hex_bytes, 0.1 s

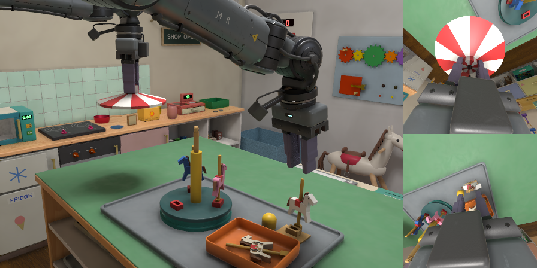R 198 234 638, 16 98 11, 55 0 -83, 28. L -182 124 904, 0 100 0, -4 0 -100, 35. Base. Camera 398, 0 27 96, 100 -1 0

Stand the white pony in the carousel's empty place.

7FF7F98558038007F3B34800800800800800800C68800800800
